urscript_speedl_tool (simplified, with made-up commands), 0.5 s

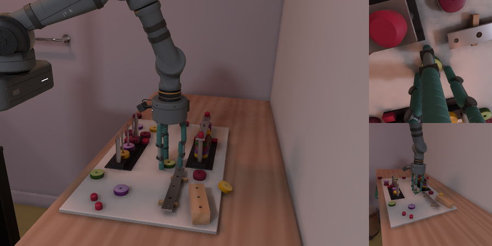R -31 477 865, 1 100 1, 34 0 -94, 51. Base. Camera 504, 1 38 93, 100 -3 0

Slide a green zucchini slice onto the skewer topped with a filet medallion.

speedl(in_tool([0.000, -0.001, 0.000, 0.00, 0.00, 0.00]), a=5)
rq_move(192)
set_base([0.000, 0.000, 0.000])
